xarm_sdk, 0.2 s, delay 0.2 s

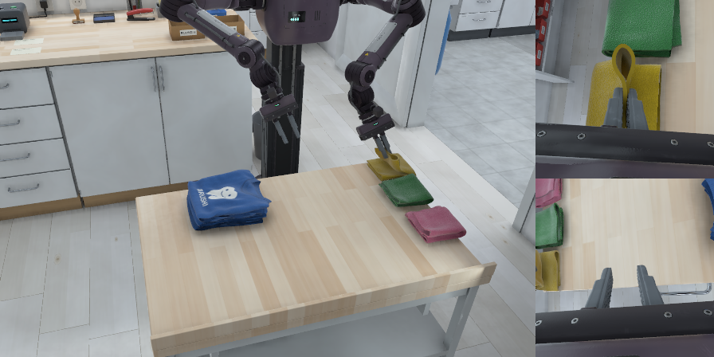R 568 -182 951, 53 30 -80, 1 -94 -34, 31. L 613 138 868, 54 31 -79, 1 -93 -36, 5. Base. Camera 1842 -619 1713, -79 23 -56, 27 96 2
right.set_servo_cartesian([568.1, -181.6, 950.5, -156.7, -29.8, -11.3])
right.set_gripper_position(238)
left.set_servo_cartesian([612.9, 137.7, 868.5, -155.3, -30.2, -12.4])
left.set_gripper_position(38)
base.move(0.0, 0.0, 0.0)

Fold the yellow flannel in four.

right.set_servo_cartesian([568.0, -181.5, 950.5, -156.8, -29.8, -11.3])
left.set_servo_cartesian([612.8, 120.7, 847.1, -148.9, -28.6, -15.6])
left.set_gripper_position(0)
base.move(0.1, -0.3, 0.0)
